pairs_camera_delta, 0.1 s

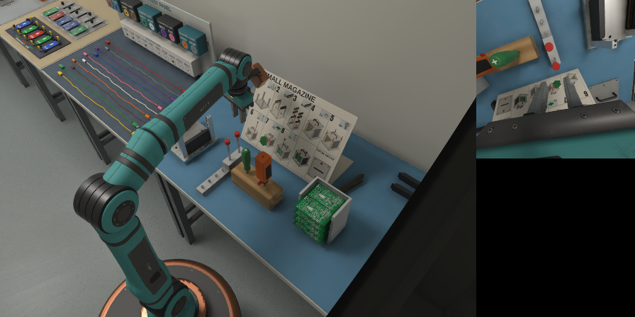R 3 -147 1317, 5 62 79, -63 -59 50, 30. Base. Camera 1142, -8 -65 -76

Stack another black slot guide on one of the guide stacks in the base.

position x=+75 y=+15 z=-26 rotation rx=+0.5 ry=+0.7 rz=+0.7 grip=+3 | base forward=+0 left=+0 turn_left=+0.0
